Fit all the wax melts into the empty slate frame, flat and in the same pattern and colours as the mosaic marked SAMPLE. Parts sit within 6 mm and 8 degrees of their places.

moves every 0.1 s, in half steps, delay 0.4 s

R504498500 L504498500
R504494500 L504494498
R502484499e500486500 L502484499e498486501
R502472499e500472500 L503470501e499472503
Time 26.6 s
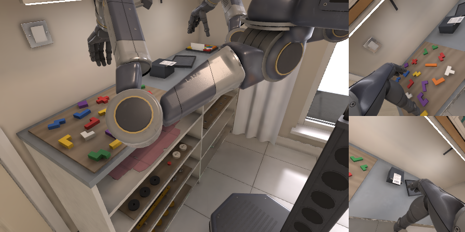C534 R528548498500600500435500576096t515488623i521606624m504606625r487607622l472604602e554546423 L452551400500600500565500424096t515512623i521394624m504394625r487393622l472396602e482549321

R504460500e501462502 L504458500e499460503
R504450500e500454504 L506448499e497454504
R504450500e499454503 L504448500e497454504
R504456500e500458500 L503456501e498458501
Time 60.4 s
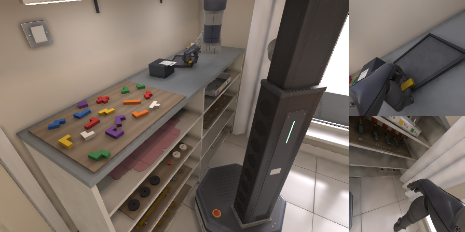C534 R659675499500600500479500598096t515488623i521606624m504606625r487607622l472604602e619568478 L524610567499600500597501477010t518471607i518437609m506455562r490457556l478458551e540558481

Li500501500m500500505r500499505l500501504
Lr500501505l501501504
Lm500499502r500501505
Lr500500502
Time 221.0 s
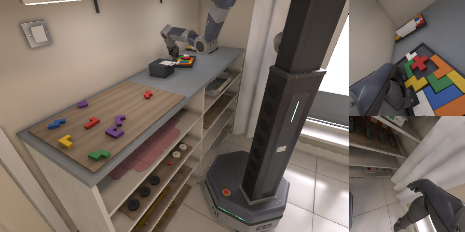C534 R680675531500600500479500598096t515488623i521606624m504606625r487607622l472604602e640568510 L501610586501600500476500403014t517473607i518433608m506456574r490460566l478461558e539563502

Lt500495500i500505500
hold
Li500505500
Li501505500
Lt500502499i500502499
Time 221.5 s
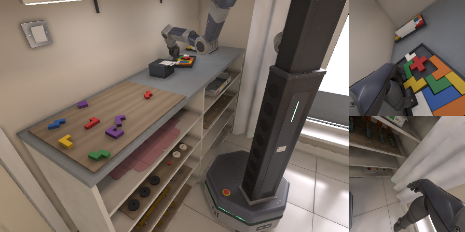C534 R680675531500600500479500598096t515488623i521606624m504606625r487607622l472604602e640568510 L501610586501600499476500403013t517473607i518433608m506456574r490460566l478461559e539563502

Lt501499498i501504497m500500498r500500498l501500499
Lt501495497i501506496m500500497r500500497l501499497
Lt501493497m500500497
Lt500493497i501507497m500500497r500500497l501500497
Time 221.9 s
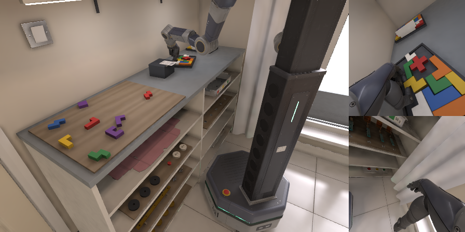C534 R680675531500600500479500598096t515488623i521606624m504606625r487607622l472604602e640568510 L501610586501600500476500403007t517469607i518438609m506456574r490460566l478461559e539563502

Lt500493497i501508497m500500497r500500497l500500498
Lm500500497l500500498
Lm500500497r500500497l500500498
hold
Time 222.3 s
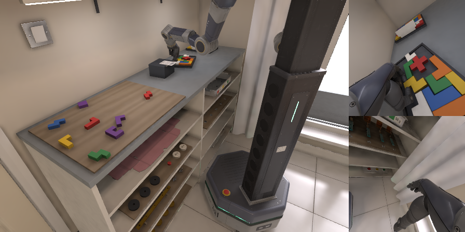C534 R680675531500600500479500598096t515488623i521606624m504606625r487607622l472604602e640568510 L501610586501600499476500403007t518469606i518439607m506456571r490460563l479460557e539563502

Lm500500497r500499497l500499498
hold
L501500497501502502500
L501500497501506502500m500499498r499499498l500499498
L501498497500506500500
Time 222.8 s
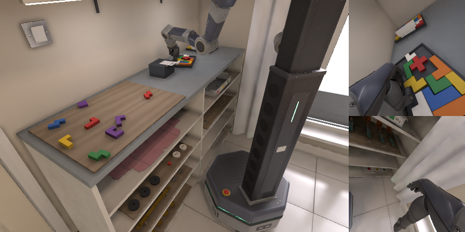C534 R680675531500600500479500598096t515488623i521606624m504606625r487607622l472604602e640568510 L501610586501600499476500403006t518468606i518439608m507456567r491460559l479460554e539563502

L499498498500506500500
L499500498500506500500r500498499
hold
hold
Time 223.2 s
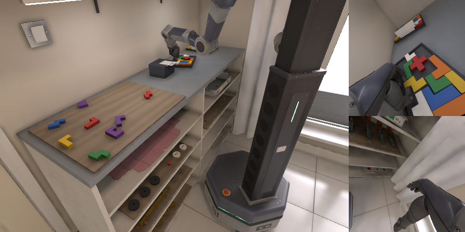C534 R680675531500600500479500598096t515488623i521606624m504606625r487607622l472604602e640568510 L501610586500600500474500403006t518468606i518439608m507456564r490459557l478459552e539563502

hold
hold
hold
Lt500497498i501504498
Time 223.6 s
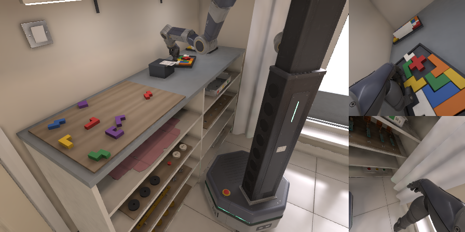C534 R680675531500600500479500598096t515488623i521606624m504606625r487607622l472604602e640568510 L501610586500600500470500404007t518468606i518438608m507455563r490457555l478458551e538562503

Lt499500500i500501500
Lt500502500i500499500
L501498497t500503500i500497500
Lt500505501i499496499
Lt500504500
Lt500502500i500497500m500501504r500501502l500501501
Lm500500506r500502506l501502505
Li500499500m500500506r500502504l500501504
Lm500500506r500503504l501502504
Lt499500500m500501505r500502504l500501504
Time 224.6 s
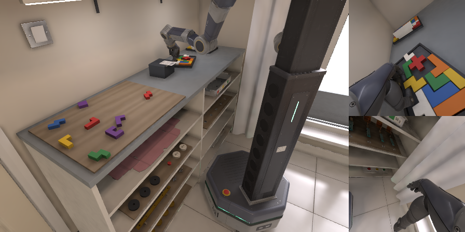C534 R680675531500600500479500598096t515488623i521606624m504606625r487607622l472604602e640568510 L501610586500600499470500404014t518473607i517434608m507455563r490457555l478458551e538562503

Ll501501504
Lm500500502l500499503
L501488497r500500502l500500501
L501470497l500500501
